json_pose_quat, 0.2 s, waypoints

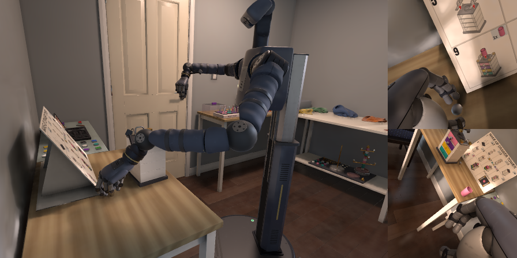R 420 -430 268, 0 1 -100, 34 94 1, 29, tips 15 25 124, 24 69 125, 6 69 125, -10 40 66, -22 40 59. L 630 386 27, 15 -21 -97, -80 -59 0, 28, tips 15 -25 125, 24 -69 126, 7 -69 125, -10 -40 66, -21 -39 60. Base. Camera 353 1054 437, -1 -97 -26, -100 0 3
{"right": {"position": [0.420, -0.430, 0.268], "rotation": [0.000, 0.173, 0.985, 0.003], "gripper": 0.029, "thumb": [0.015, 0.025, 0.124], "index": [0.024, 0.069, 0.125], "middle": [0.006, 0.069, 0.125], "ring": [-0.010, 0.040, 0.066], "little": [-0.022, 0.040, 0.059]}, "left": {"position": [0.630, 0.386, 0.027], "rotation": [0.059, 0.885, -0.447, 0.116], "gripper": 0.028, "thumb": [0.015, -0.025, 0.125], "index": [0.024, -0.069, 0.126], "middle": [0.007, -0.069, 0.125], "ring": [-0.010, -0.040, 0.066], "little": [-0.021, -0.039, 0.060]}, "base": [0.000, 0.000, 0.000]}

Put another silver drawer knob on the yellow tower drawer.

{"right": {"position": [0.421, -0.430, 0.267], "rotation": [0.001, 0.170, 0.985, 0.002], "little": [-0.021, 0.040, 0.058]}, "left": {"position": [0.631, 0.386, 0.021], "rotation": [0.055, 0.886, -0.446, 0.117], "gripper": 0.029, "little": [-0.021, -0.039, 0.059]}}
